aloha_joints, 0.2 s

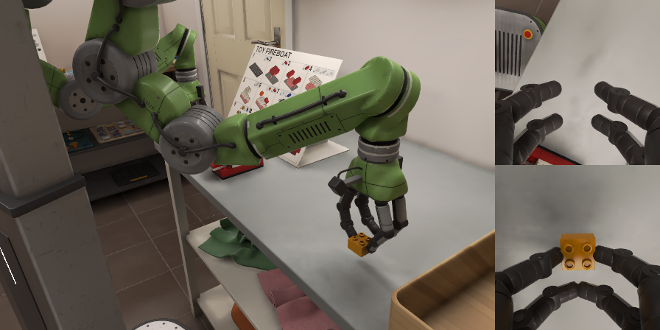R joints 66 -30 62 80 120 147 -15, 217 -501 63, 0 0 -100, 36 93 0, 25, tips 18 -19 146, 18 22 146, -18 5 141, -18 -5 141. L joints -14 -32 69 75 121 147 -36, 409 116 76, 0 0 -100, 98 17 0, 30, tips 19 23 146, 18 -23 146, -18 -22 146, -18 23 146. Torso joints 713. Base. Camera -314 -684 469, 69 58 -44, 61 -79 -7
[-0.243, -0.555, 1.208, 1.308, 2.104, 2.567, -0.621, 0.24, 0.019, 0.023, 0.146, 0.018, -0.023, 0.146, -0.018, -0.022, 0.146, -0.018, 0.023, 0.146, 1.150, -0.520, 1.085, 1.400, 2.100, 2.574, -0.255, 0.20, 0.018, -0.019, 0.146, 0.018, 0.022, 0.146, -0.018, 0.005, 0.141, -0.018, -0.005, 0.141, 0.713, 0.000, 0.000, 0.000]

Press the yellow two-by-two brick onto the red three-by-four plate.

[-0.243, -0.554, 1.208, 1.308, 2.104, 2.567, -0.621, 0.24, 0.018, 0.023, 0.146, 0.018, -0.023, 0.146, -0.018, -0.022, 0.146, -0.018, 0.022, 0.146, 1.028, -0.446, 1.052, 1.366, 2.082, 2.596, -0.150, 0.08, 0.018, 0.007, 0.135, 0.018, -0.015, 0.129, -0.018, -0.013, 0.130, -0.018, 0.013, 0.131, 0.713, 0.000, 0.000, 0.000]
